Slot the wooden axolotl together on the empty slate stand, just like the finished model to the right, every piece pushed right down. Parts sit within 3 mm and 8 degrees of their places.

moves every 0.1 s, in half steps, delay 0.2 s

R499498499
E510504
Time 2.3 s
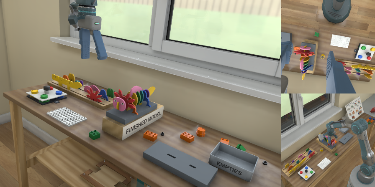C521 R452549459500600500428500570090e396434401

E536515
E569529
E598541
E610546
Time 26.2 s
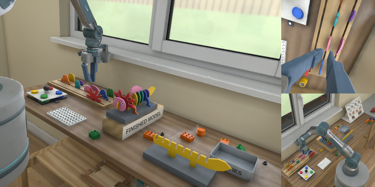C521 R443597536500600500560500580016e415465476

R499518496
R498542497
R498558497
R499556498
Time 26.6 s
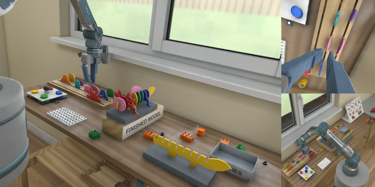C521 R443602536500600500560500580016e415467478

R499542496
R499524496
R499508496
hold
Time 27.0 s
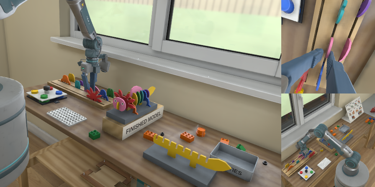C521 R443611536500600500560500580016e417473481

hold
R500498497500500500484
hold
hold
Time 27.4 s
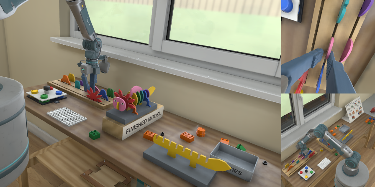C521 R443612536500600500560500580016e417474482

hold
hold
hold
R499482498
R499464498
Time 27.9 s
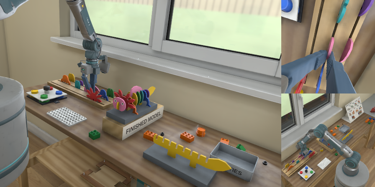C521 R443612536500600500560500580005e417474482

R499432498
R501408494500498500500
R513394483500488500500
R524396468500476500500
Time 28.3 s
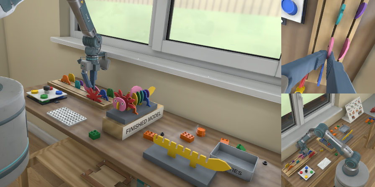C521 R443600536500600500559500580005e415465477

R535406449498470501500
R546416437498470501500
R554426426498470501500
R556434421498470501500
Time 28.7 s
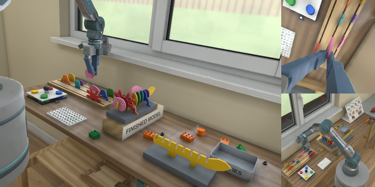C521 R448582528500600500545500589005e415452465

R558442419500470500500
R561448416499470498500
R563454412498470499500
R565458410498470500500
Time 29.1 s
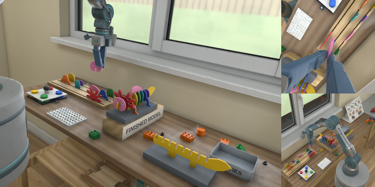C521 R462568510500600501522499598005e417443451

R565464411498470500500
R567470409498470498500
R566476407498470498500
R565480407498470500500
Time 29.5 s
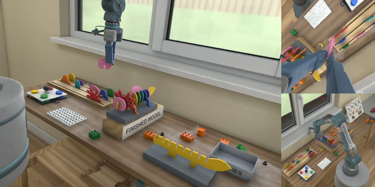C521 R475560491500600501499499600005e421438439

R566484408498470500500
R568490408498470498500
R568496407498470498500
R568502407498470500500
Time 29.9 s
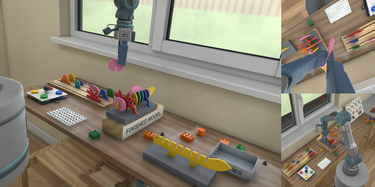C521 R490557472499600501477499597005e425437430

R565510409498470499500
R565518409498470499500
R563526409499470497500
R562534412499470497500
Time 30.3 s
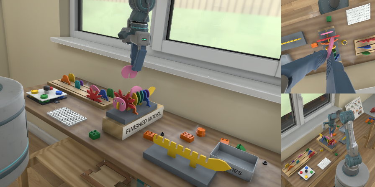C521 R502559455499600501459499591005e433439423

R559544416498470499500
R557554420498470499500
R553564427498470499500
R546574434500470497500
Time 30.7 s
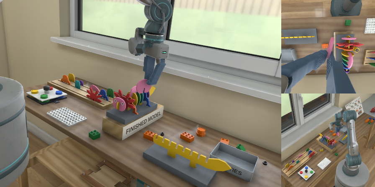C521 R517569435499600501437499578005e445446417

R537586445500470497500
R529592458499472499500
R516572478499482498500
R503544495
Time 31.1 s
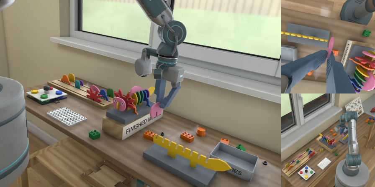C521 R526586422499600501422499562005e457458412

R496516501
hold
R497498502
hold
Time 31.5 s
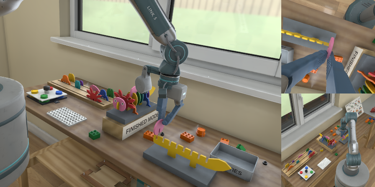C521 R526592421499600500420500560005e460461412

hold
R497498500
R496498501
R494498502
hold
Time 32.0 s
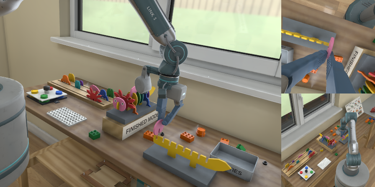C521 R526593422499600500420499560005e460461413

hold
hold
R497498500
R497502500
R497516500503502500500
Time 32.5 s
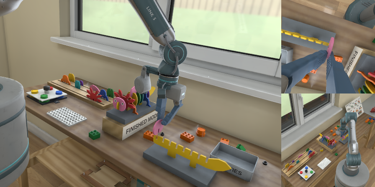C521 R526593422499600500420499560005e460461413

R498528501
R497534500500500500500
R497530500
R497524500
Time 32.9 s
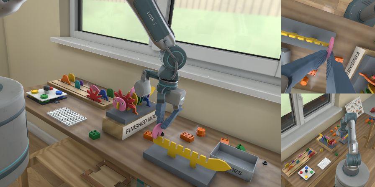C521 R526598422499600501421498561005e462464413

R497518500
R498512501
R496508501
R497504500
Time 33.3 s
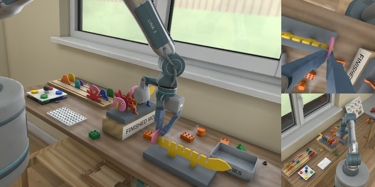C521 R526603422499600501420499561005e464467413

R497500500
hold
hold
R497496500500500500510
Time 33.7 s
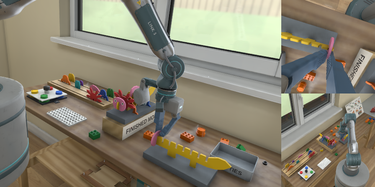C521 R526604422499600501420499561005e464468413

hold
hold
hold
hold
hold
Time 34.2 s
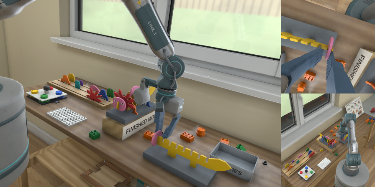C521 R526604422499600501420499561016e464468413

R498484501
R497466502
R496440501
R494420502500502500500
R482408519500516500500
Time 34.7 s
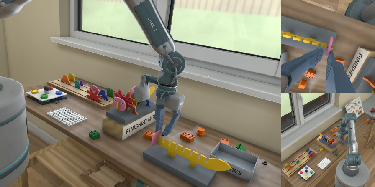C521 R526595422499600501421499561016e462464413

R464406542500530500500
R452412561500538500500
R444422569500538500500
R439434575500538500500
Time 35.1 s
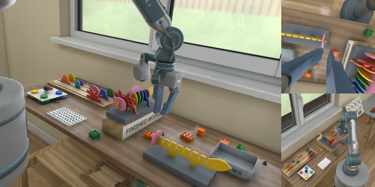C521 R520579430500600501433499574016e450451416

R435442578502538501500
R432450582502538501500
R431458585501538503500
R429470588499538502500
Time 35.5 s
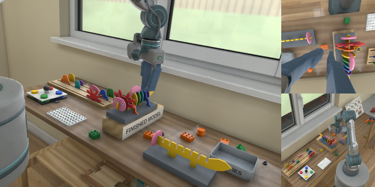C521 R507567446500600501456499590016e437442421

R427478589502538501500
R425488591502538501500
R425496590502538500500
R427508590502538502500
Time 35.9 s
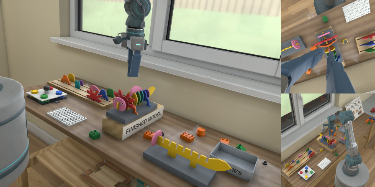C521 R490562467500600500486500599016e428437428

R426516588502538502500
R428528587502540500500
R429536586502540500500
R432546582502538502500
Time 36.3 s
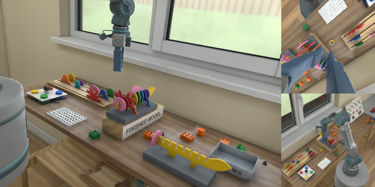C521 R475567486501600500515500599016e423438438

R435552579502538502500
R439562575502538500500
R441570570500538500500
R449580560501538502500
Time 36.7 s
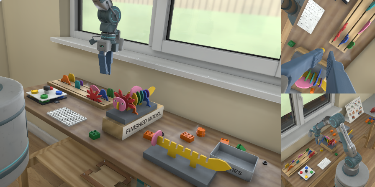C521 R462579502501600500542500591016e421444450

R460584549503536501500
R477568528503522501500
R491544508
R502518499
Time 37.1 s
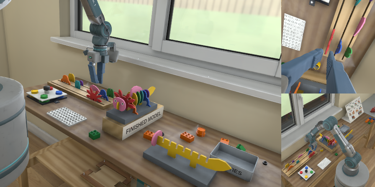C521 R455594512500600499560501580016e422454463

hold
R502498499502500499500
R499498498
hold
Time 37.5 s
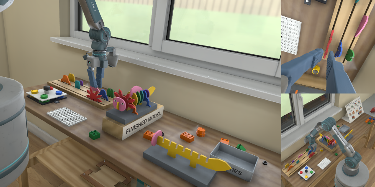C521 R455596511500600500560500580016e423456464

hold
hold
R502496496
hold
hold
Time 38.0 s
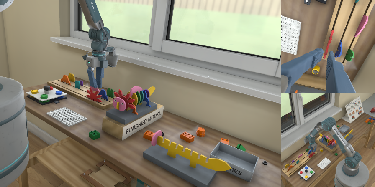C521 R455596511500600500559500580016e422456464

hold
R499502498
R499510498
R499526498
R498542497
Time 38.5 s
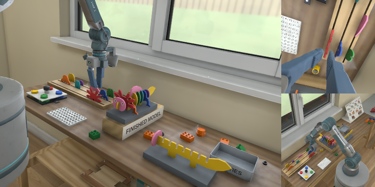C521 R456597511500600500559500580016e423456464

R498550497
R498548497
R498536497
R499524496
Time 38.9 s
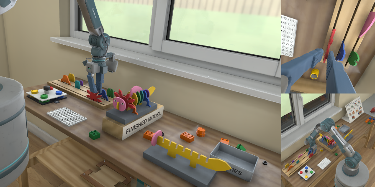C521 R455607511500600500559500580016e426462469

R500510497
hold
hold
hold
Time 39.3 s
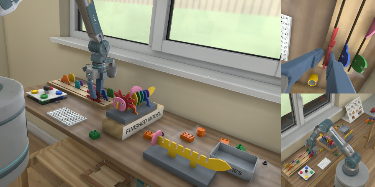C521 R455610511500600500559500580016e427465470

R499496498500500500484
hold
hold
hold
hold
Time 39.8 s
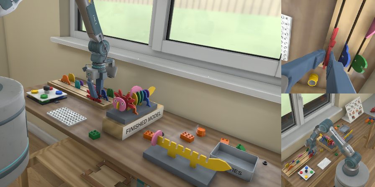C521 R455610511500600500559500580005e427465470

hold
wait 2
R499484498
R499466498
R499434498
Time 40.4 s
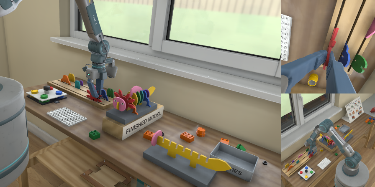C521 R455609511500600500559500580005e426464470

R502408496500498500500
R513394483500486500500
R525394467498472501500
R538402453498466501500
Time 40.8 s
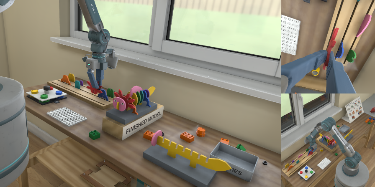C521 R457590509501600501554499584005e422453462

R547410442498466501500
R554420433498464501500
R558426427500464500500
R562434423499464498500
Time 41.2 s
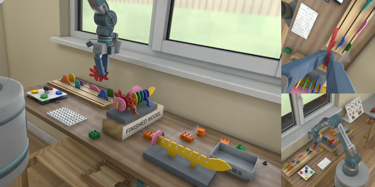C521 R467572496500600501530500595005e421442448

R563442421498464499500
R567450417498464500500
R569458414498466500500
R570466411498466498500
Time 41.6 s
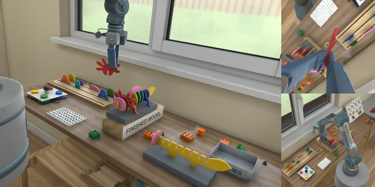C521 R481560480500600501504499600005e422437435

R570472412498464498500
R572482410498464498500
R572490409498466500500
R573500408498466500500
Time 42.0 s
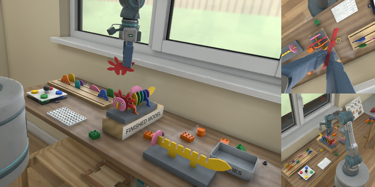C521 R494556463500600501481499598005e426436426

R571510409498464499500
R571520412499464497500
R570528414499464497500
R566538416499464497500
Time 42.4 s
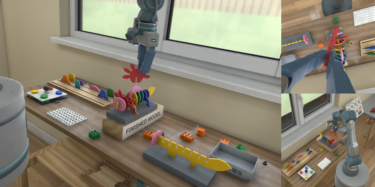C521 R511558442499600501454499589005e435440419

R563548419499464497500
R560558425497466498500
R555568432497466498500
R544584443498464499500
